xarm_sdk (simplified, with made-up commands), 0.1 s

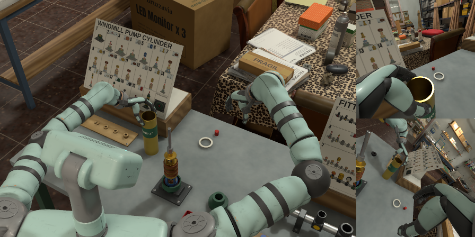R 547 -329 322, 0 0 -100, 77 64 0, 60, tips 13 3 104, 20 76 105, 5 75 105. L 656 -15 177, -28 -49 -83, -87 50 0, 50, tips 13 -8 104, 20 -71 105, 6 -71 105. Base. Camera -414 -245 1214, 72 8 -69, 10 -100 -1
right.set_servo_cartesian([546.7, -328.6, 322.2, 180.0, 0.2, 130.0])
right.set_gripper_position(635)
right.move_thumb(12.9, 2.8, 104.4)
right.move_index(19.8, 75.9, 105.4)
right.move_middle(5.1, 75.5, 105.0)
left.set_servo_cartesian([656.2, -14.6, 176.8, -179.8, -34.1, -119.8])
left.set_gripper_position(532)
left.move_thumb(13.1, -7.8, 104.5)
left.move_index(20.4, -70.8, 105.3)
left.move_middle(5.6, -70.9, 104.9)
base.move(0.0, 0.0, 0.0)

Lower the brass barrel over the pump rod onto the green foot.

right.set_servo_cartesian([547.1, -328.6, 322.0, 180.0, 0.1, 130.0])
right.move_thumb(12.8, 3.0, 104.4)
right.move_index(19.8, 76.3, 105.4)
right.move_middle(5.1, 75.4, 105.0)
left.set_servo_cartesian([656.3, -14.2, 184.8, -179.8, -34.1, -119.8])
left.set_gripper_position(373)
left.move_thumb(15.2, -36.8, 98.5)
left.move_index(18.4, -55.8, 103.3)
left.move_middle(4.6, -55.9, 101.9)
base.move(0.0, 0.1, 0.0)
